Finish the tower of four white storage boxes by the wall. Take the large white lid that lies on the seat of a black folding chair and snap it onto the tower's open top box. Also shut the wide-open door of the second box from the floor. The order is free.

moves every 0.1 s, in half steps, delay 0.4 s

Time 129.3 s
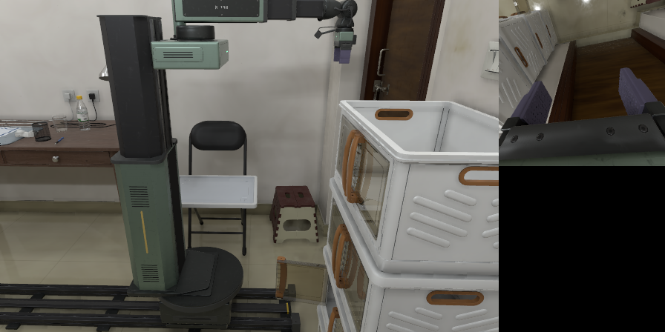C522 R591532606500600500503500600094e566483602

hold
B495500500
B482500500
B466500499
B454500499
B451499499
B457499499
B469500499
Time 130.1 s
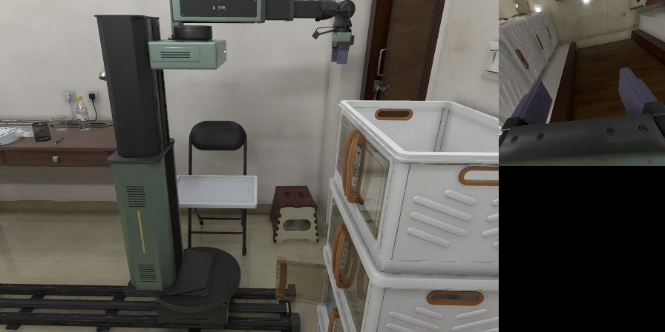C522 R587533606500600500503500600094e563483602

B485500499
hold
hold
hold
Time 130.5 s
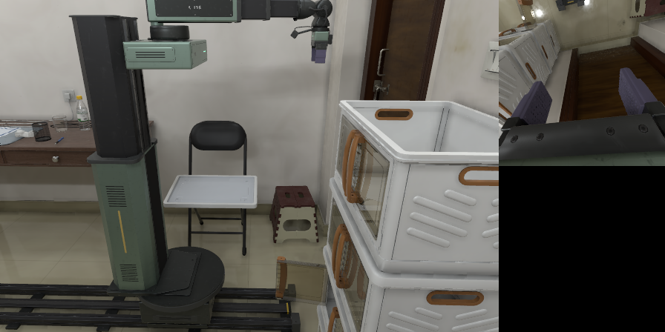C522 R564532606500600500504500600094e540483602

hold
hold
hold
R501500485497506496460
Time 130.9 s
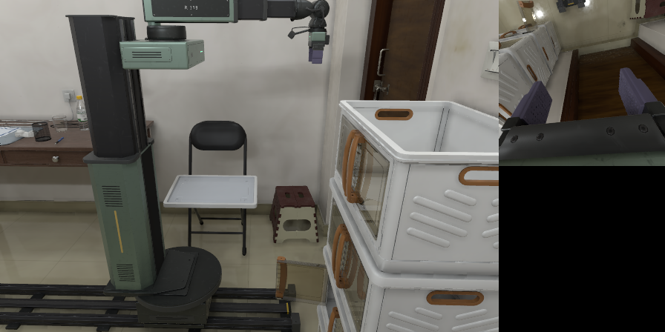C522 R565532605500600500504500600094e539483602

R502500471492514493460
R505498454490522490460
R505498444487528486460
R501496438485530485460
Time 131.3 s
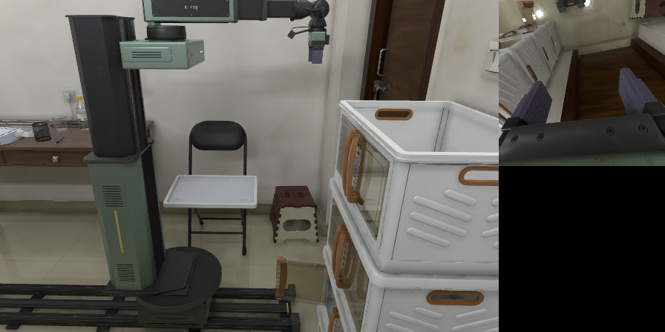C522 R565532604501600499506501600094e539483601

R501494436485530485460
R499494437485530485460
R497492435485530485470
R495490436485530487500
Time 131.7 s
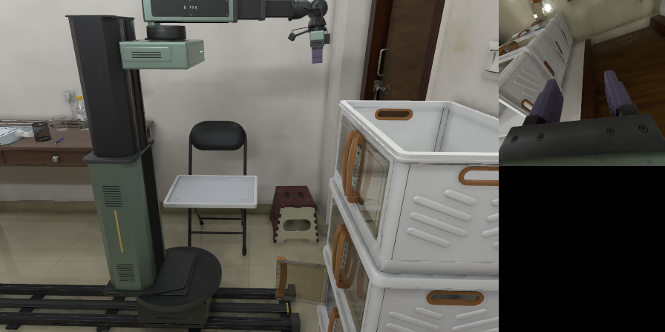C522 R565532593509599489526508596044e536483596

R494490434485530487500
R492488434483530485500
R488486435483530485500
R486486433485530485500
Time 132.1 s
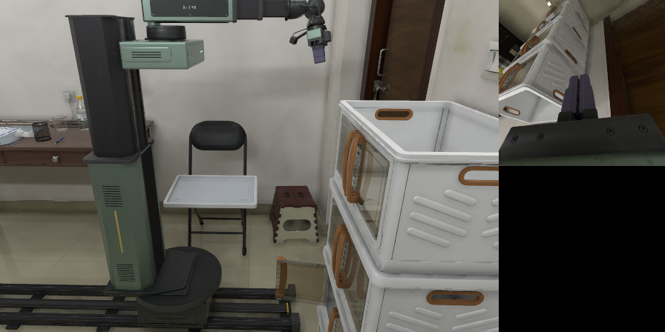C522 R565530580515596477545514588000e533483591

R484484432485530485500
R482484434483530485500
R481482437485530485500
R479482437485530487500
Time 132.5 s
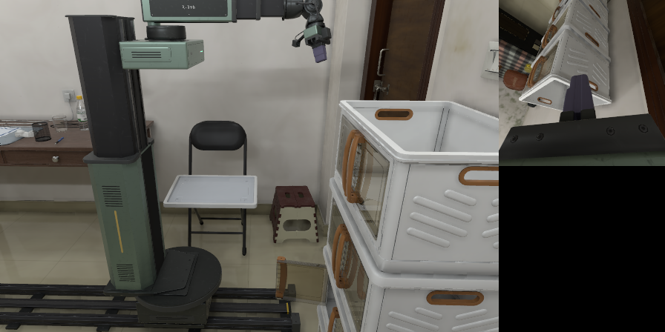C522 R562527564519590461568517571000e528483583

R474480436483530487500
R473480438483530485500
R471480441485530485500
R469480439485532485500
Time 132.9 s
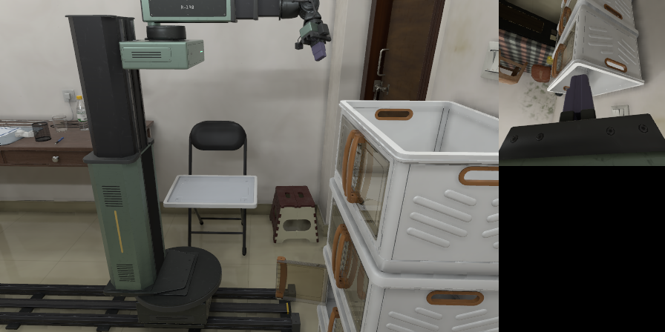C522 R559524551518584449582516554000e525483579

R467480441485532485500
R466480444485530487500
R466480446485528487500
R470482455485524489500
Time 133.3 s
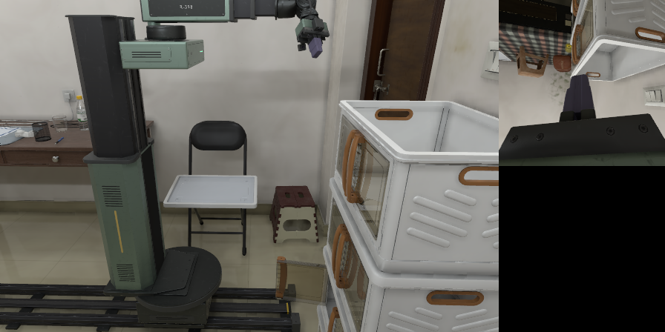C522 R552520536512575434595510529000e521483571

R475486470488518492500
R487492484493510495500
R497498495498504498500
hold
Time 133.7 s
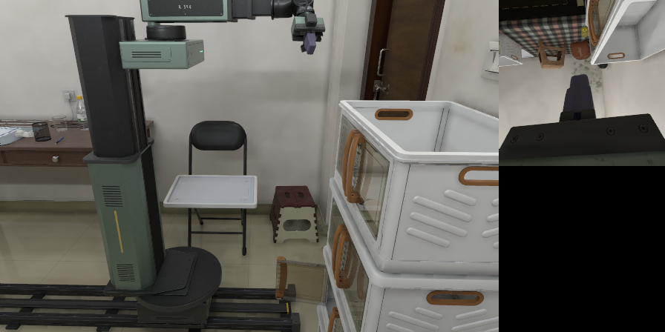C522 R545516525505566425600502508000e518483566

hold
hold
hold
R500502500
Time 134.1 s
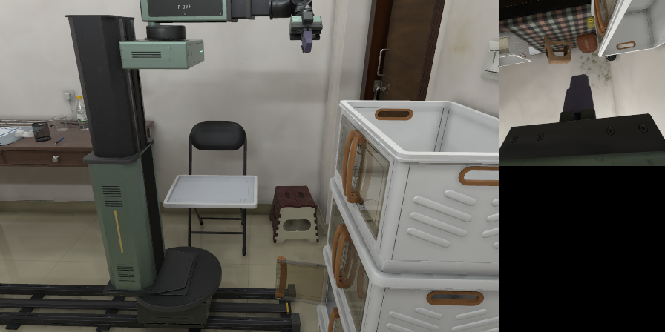C522 R543515522503564424600500503000e517483565

R500506500
R500512500e500512500
R500520500e500520500
R500526500e500526500
R500532500e500532500
R500538500e500538500
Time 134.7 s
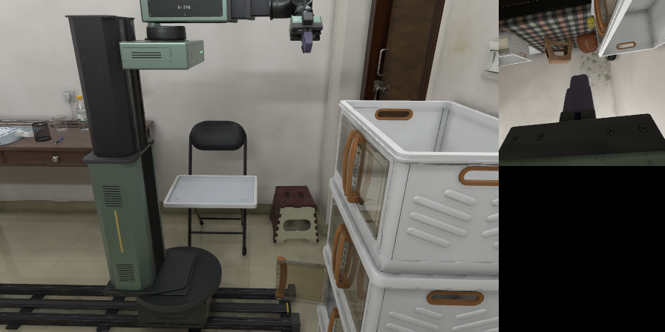C522 R543515523503564423600500503000e517484565

R500544500e500542500
R500550500e502544498
R500554500e501544496
R500554500e502542498
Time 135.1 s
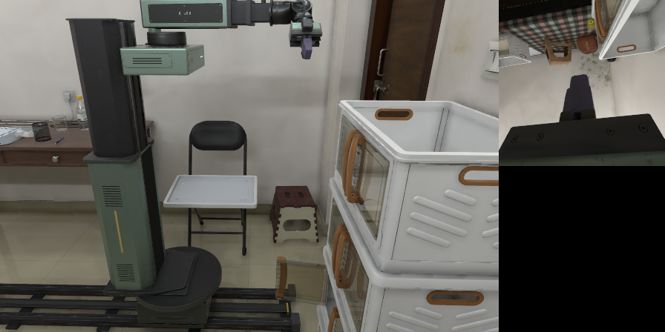C522 R543521523503564423600500503000e517489565

R500552500e502542498
R500552500e502542500
R500554500e502542498
R500552500e500542500
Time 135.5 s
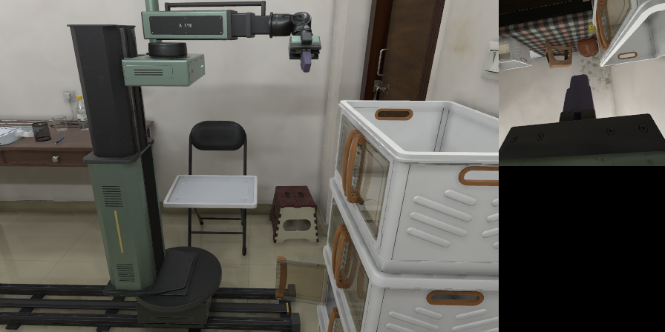C522 R543532522503565424600500503000e517502565

R500550500e500542500
R500550500e500542500
R500550500e500542500
R500550500e500542500
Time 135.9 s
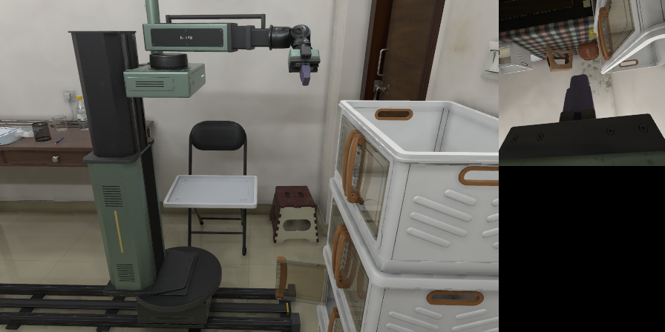C522 R543543522503566425600500503000e517512564

R500552502e500542500
R500552502e502542500
R500552500e502542498
R500550500e500542500
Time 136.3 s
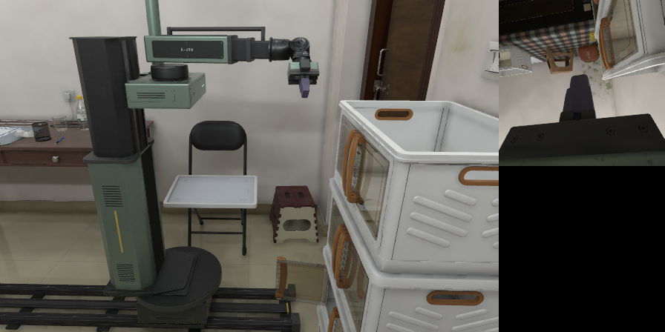C522 R543551522503566425600500503000e517519564

R500550500e500542500
R500552500e500542498
R500552500e502542498
R500552500e502542498
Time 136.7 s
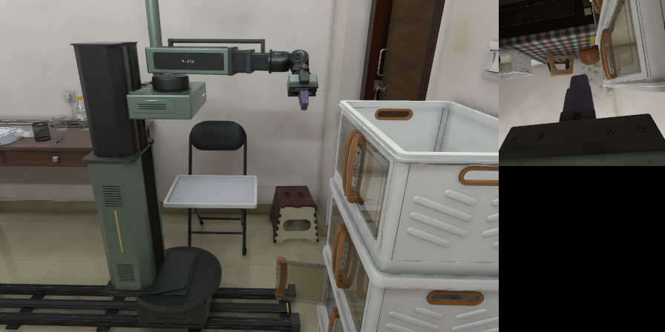C522 R543563523503566425600500503000e517532565

R500552500e502542498
R500552500e502542498
R500552500e500542500
R500550500e500542500
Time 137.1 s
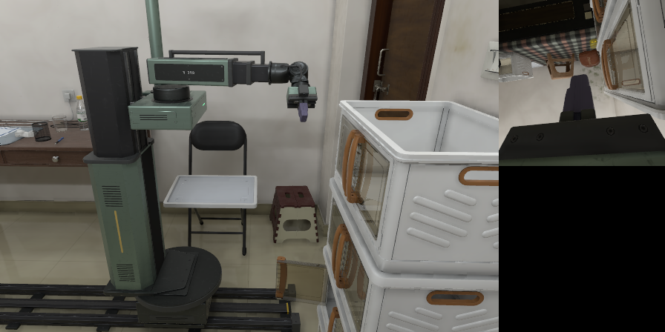C522 R543573523503566425600500503000e517542564

R500548500e500542500
R500550500e500542500
R500552500e502542498
R500552500e502542498
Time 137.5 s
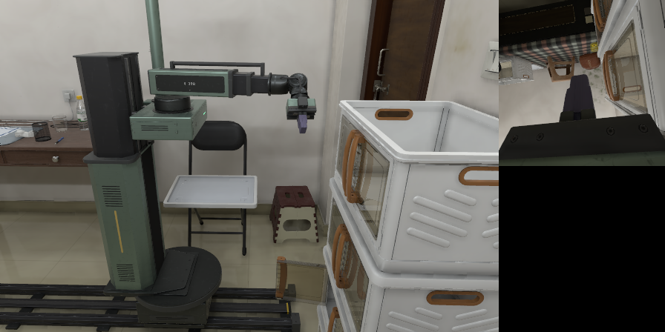C522 R543581523503566425600500503000e517549564

R500550500e500542500
R500550500e500542500
R500552500e502542500
R500552500e502542500
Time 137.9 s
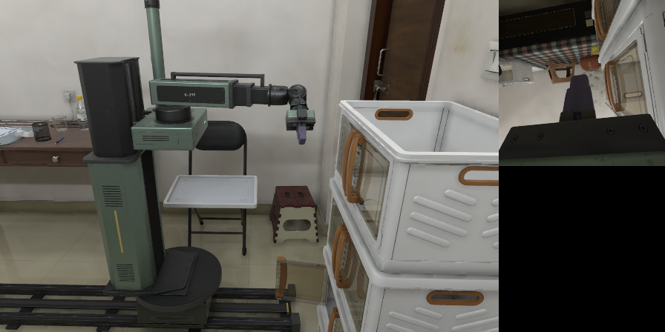C522 R543593523503566425600500503000e517562564

R500550500e500542500
R500546500e500542502
R500542500e500542502
R500534500e501538504
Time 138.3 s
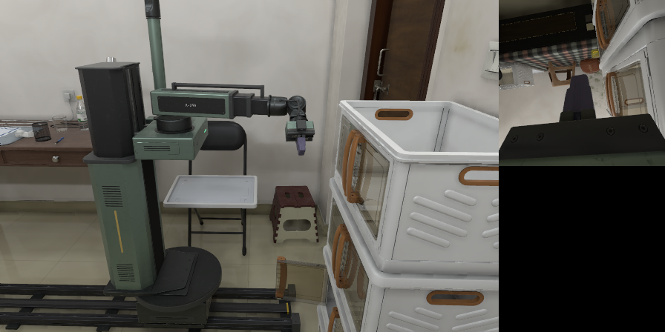C522 R543603523503566425600500503000e517572564

R500524500e500526502
R500516500e500516500
R500508500
hold
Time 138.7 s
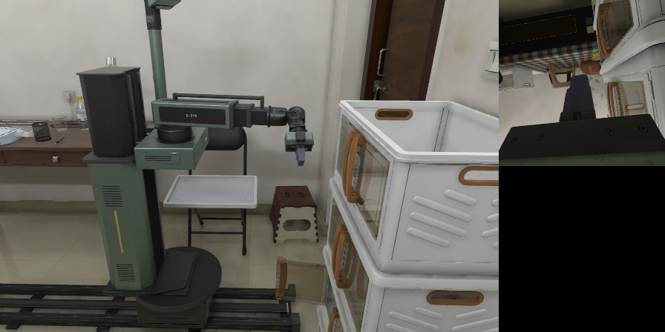C522 R543611522503565424600500503000e517579565

hold
hold
R500502500
R500506500
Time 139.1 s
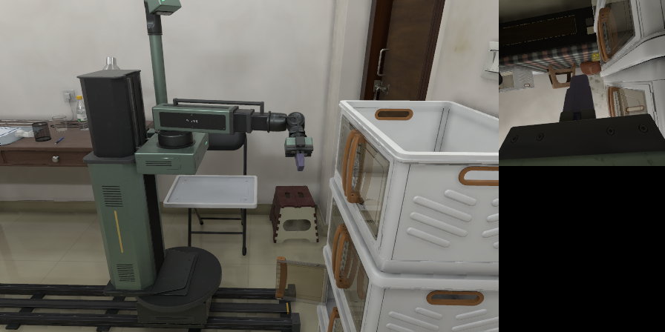C522 R543615522503564423600500503000e517583565

R500512500e500512500
R500518500e500518500
R500524500e500524500
R500530500e500530500
R500536500e500536500
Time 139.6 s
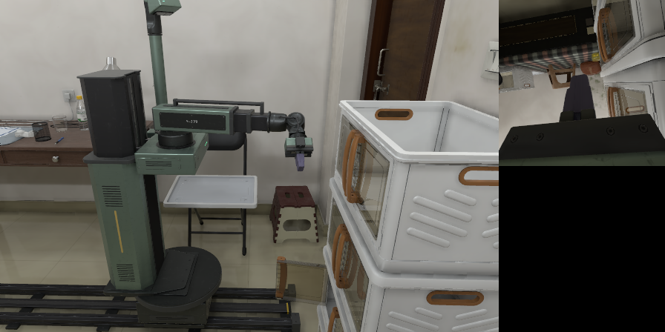C522 R543616522503564423600500503000e517585565

R500542500e502540500
R500548500e502542498
R500554500e502544498
R500556502e501542496
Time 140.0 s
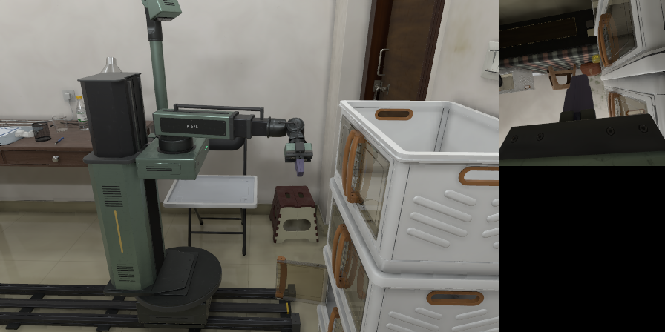C522 R543622522503564423600500503000e517591565

R500554502e502542498
R500552500e502542498
R500550500e502542500
R500552500e502542500
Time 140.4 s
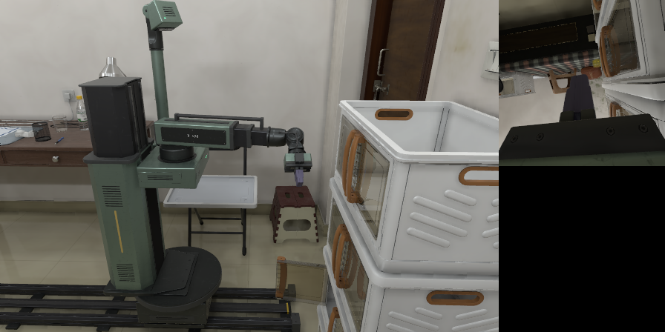C522 R543633523503566425600500503000e517601565

R500550500e502542498
R500550500e500542500
R500550500e500542500
R500550500e502542498
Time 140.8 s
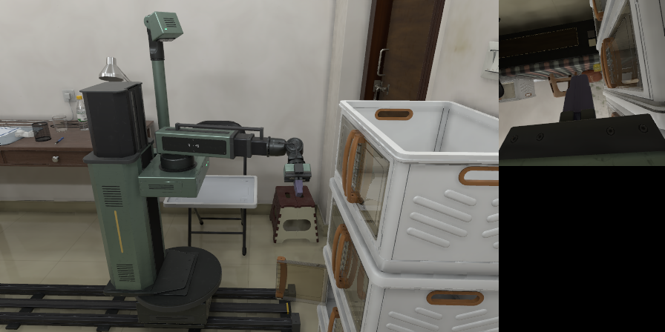C522 R543643523503566425600500503000e517611565

R500552500e502542498
R500552500e502542498
R500552500e502542498
R500552500e502542498
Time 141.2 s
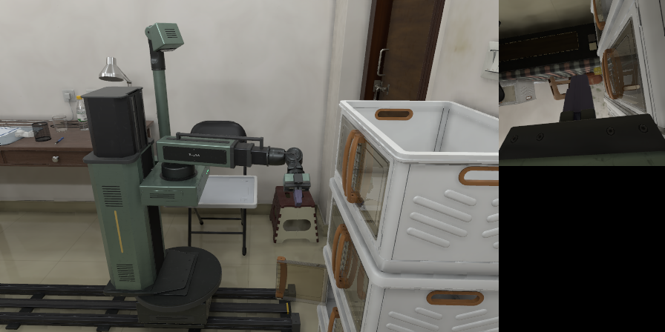C522 R543653523503565424600500503000e517621565

R500550500e502542500
R500550500e502542500
R500552500e502542500
R500552500e502542498
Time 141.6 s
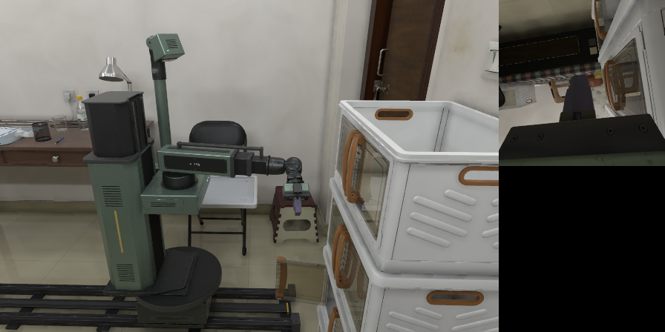C522 R543663523503566425600500503000e517631564

R500552500e502542500
R500552500e502542500
R500552500e502542500
R500550500e500542500
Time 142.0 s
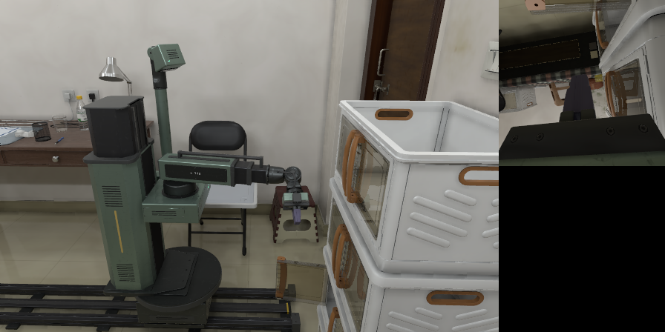C522 R543673523503566425600500503000e517641564

R500550500e500542500
R500552500e502542500
R500552500e502542500
R500552500e502542500
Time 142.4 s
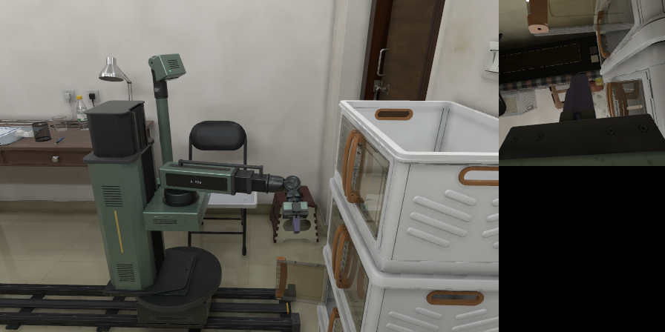C522 R543683523503566425600500503000e517651564

R500550500e502542500
R500552500e502542500
R500552500e502542500
R500550500e502542500
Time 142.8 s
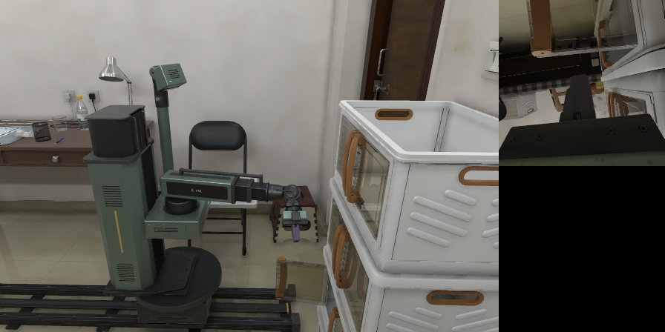C522 R543693523503566425600500503000e517661564

R500550500e502542500
R500548500e500542500
R500544500e500542502
R500536502e501540504
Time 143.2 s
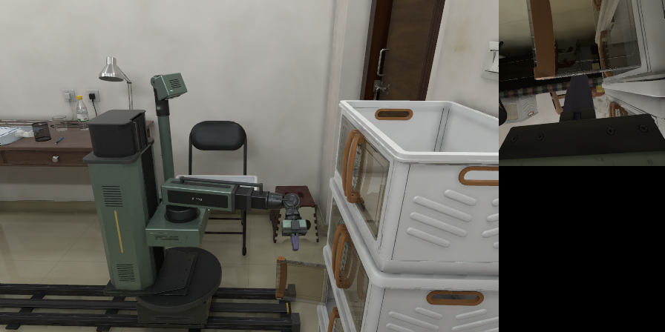C522 R543703522503566425600500503000e517671564

R500528502e500530502
R500518500e500518500
R500510500e502510500
R500504500
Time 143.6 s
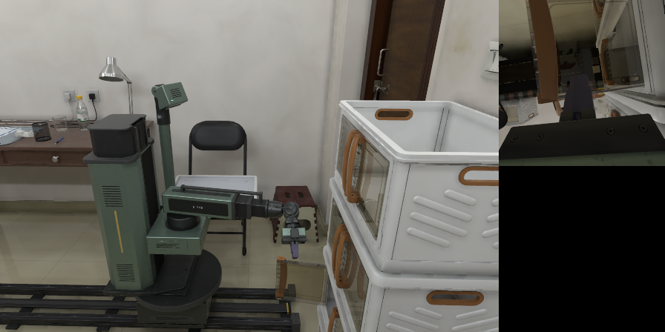C522 R543711523503565424600500503000e517678565

hold
hold
R498500480
R494502462
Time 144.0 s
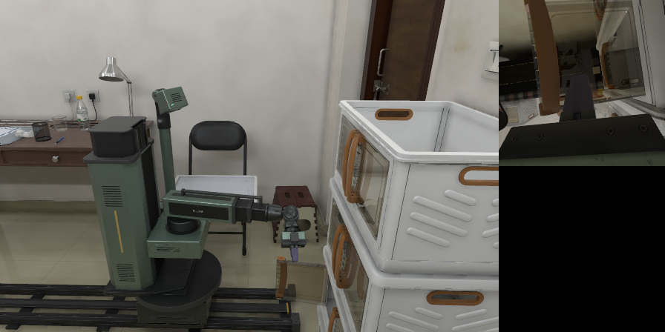C522 R543715523503564423600500503000e517683565

R492502461500496500500
R491500465500488500500
R490498463500478500500
R490498461500470500500
R493498458500468500500
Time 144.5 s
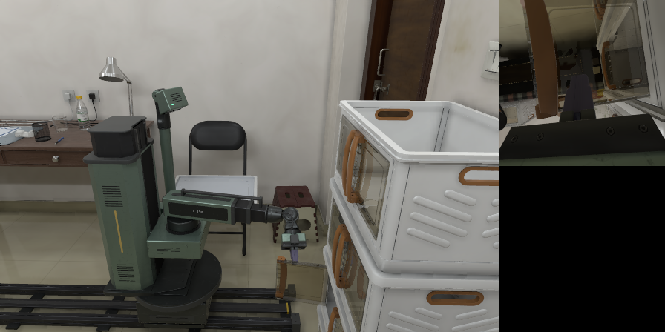C522 R542715517503564423600500504000e516684560

R497500458500466500500
R499500457502466500500
R502500459500466500500
R506498460500466500500
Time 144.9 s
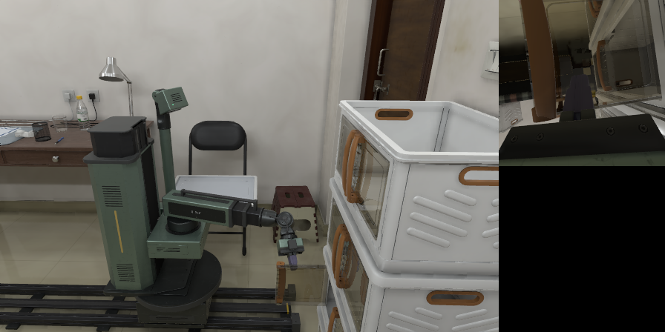C522 R540715509516564425598500522000e508684553

R508500460500466500500
R512500459500466498500
R514500460500466498500
R519498463500466500500
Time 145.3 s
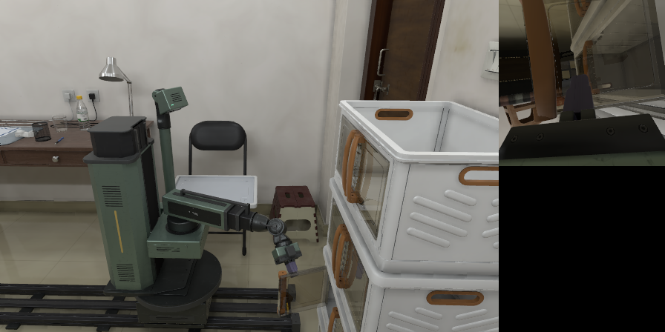C522 R541715501533565431590500543000e502683545

R521500465500466500500
R523500464500466500500
R524498466500466500500
R528498470500466500500
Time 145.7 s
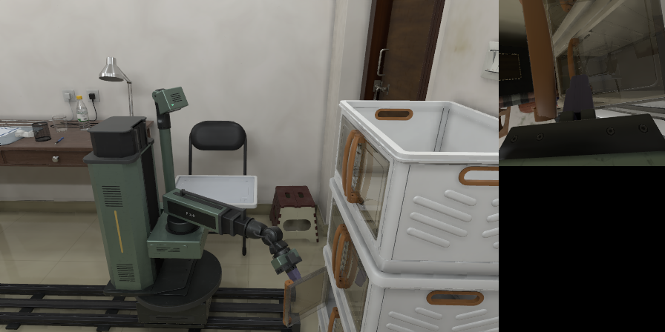C522 R544715491551565444574500567000e498683531

R531500471500466500500
R534500475500466500500
R534500477500468500500
R532498479500468500500
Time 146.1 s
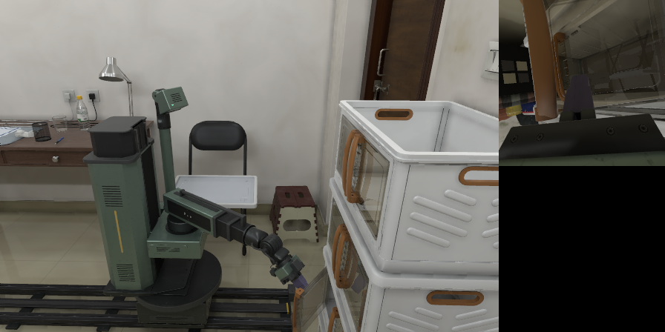C522 R549715483564565459554500584000e499683518

R531498483500470500500
R530498488500474500500
R527500490500478500500
R521500492500482500500
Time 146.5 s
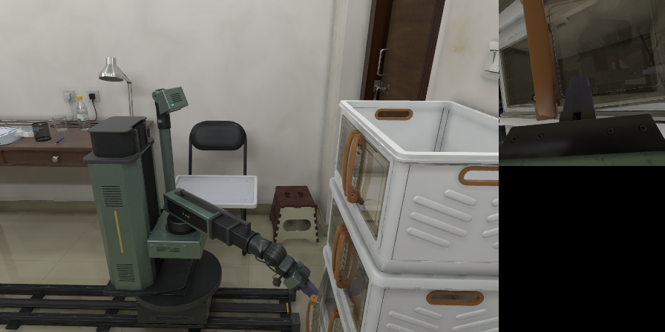C522 R556715478572565474534500594000e503683508

R515500495500486500500
R512500498500490500500
R510498498500494500500
R506500499500496500500
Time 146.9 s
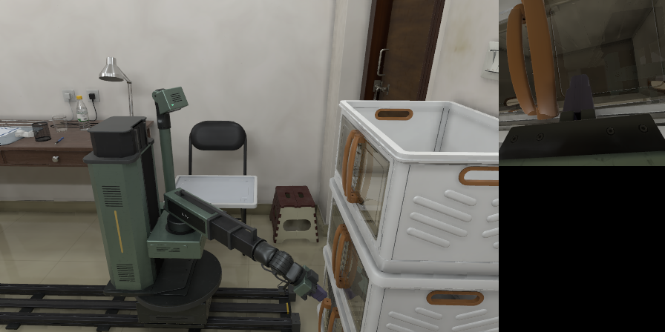C522 R563715475576565490512500599000e509683497

R500500500
R486500501
R470500502
R456500503
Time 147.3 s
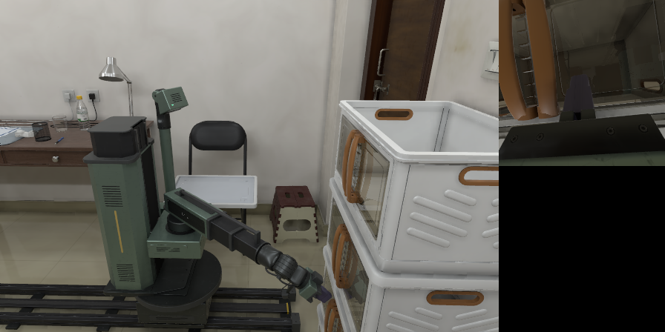C522 R565715474576564496506500600000e511683494

R449500502
R465500501
hold
R500500500
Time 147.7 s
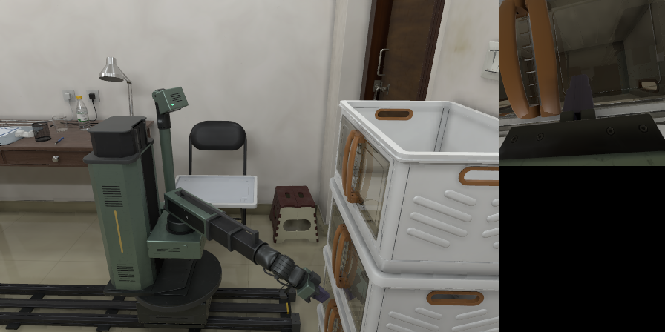C522 R562715474576564496505500600000e508683495

R500500500
R500498500
R500490500e500490498
R500474500e500474498
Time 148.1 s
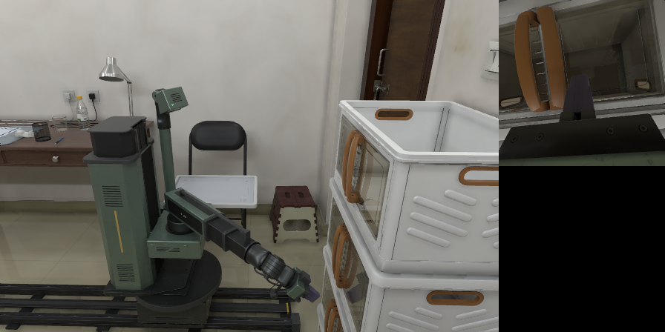C522 R555715475576564496505500600000e501683496

R500458500e498462498
R500450500e498456498
R500448500e498456498
R500456500e500456498
R500470500e502468498
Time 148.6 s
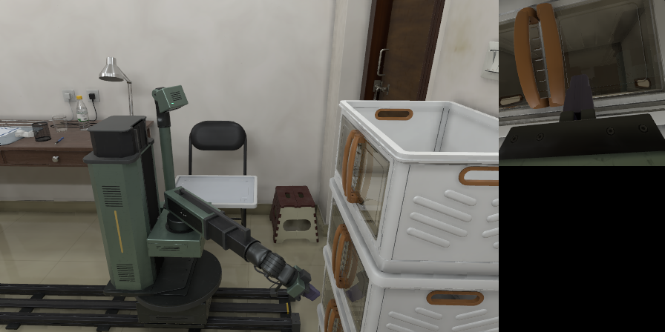C522 R555712475576564496505500600000e501681495

hold
hold
hold
B497500500
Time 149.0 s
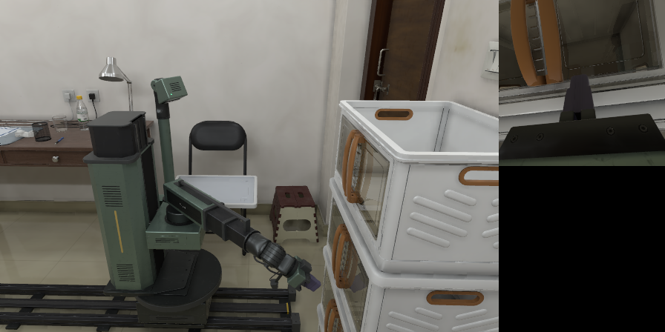C522 R555701475576564496505500600000e501669495

B488500500
B476500500
B464500500
B455499499
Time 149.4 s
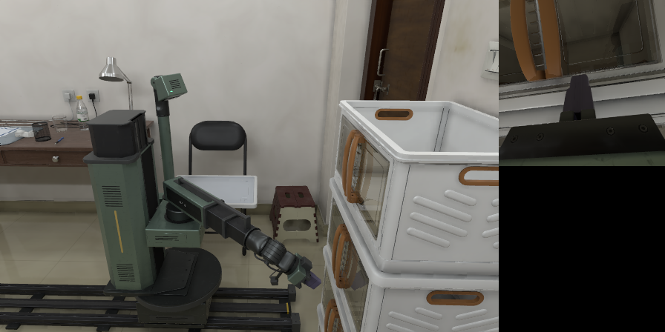C522 R555701475576565496505500600000e501669496

B447499499
B441500500
B437499500
B436499499
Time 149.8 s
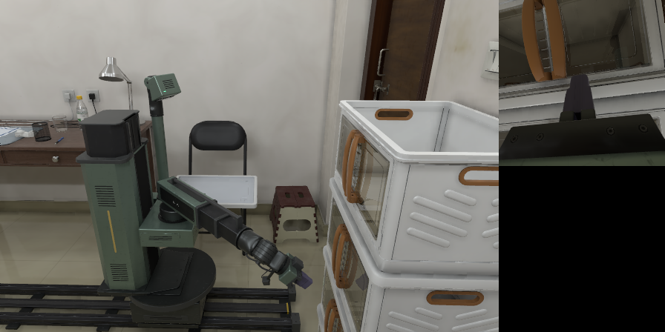C522 R546701475576565496505500600000e492669496

B437500499
B439499500
B443499500
R500500500 B450500499
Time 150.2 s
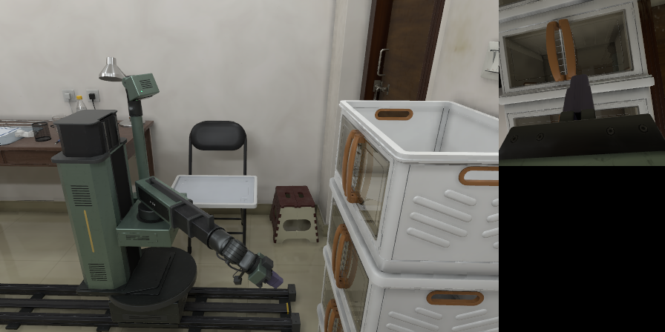C522 R520700476576564496505500600000e466669496

B459499499
B468499500
B478500500
B490500500
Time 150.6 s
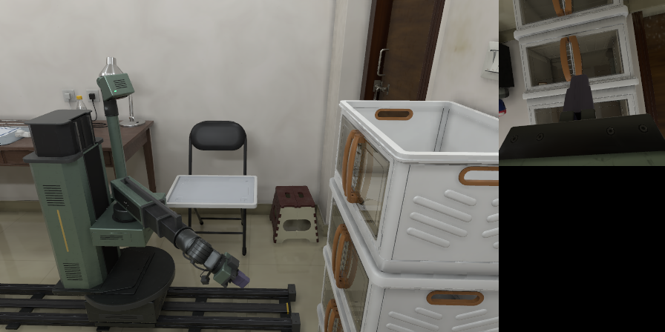C522 R489700476576564496506500600000e433669497

hold
hold
hold
hold
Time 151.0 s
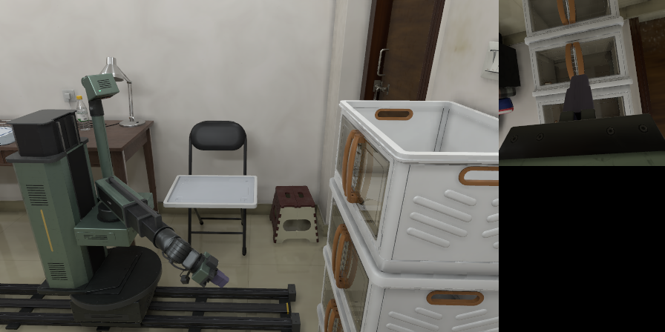C522 R476700476576564496506500600000e423669497

R501504524501500504540
R500510551504498507540
R500512578506498511540
R499516594507496513540
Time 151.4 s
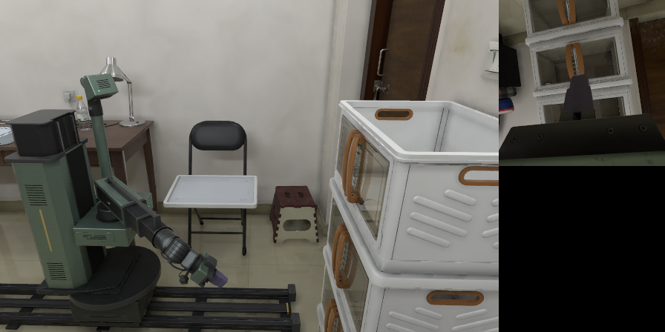C522 R477700476576564496506500600000e423669497

R497518605507496513540
R495518605507496513536
R495516605507496515500
R493516606507496515500
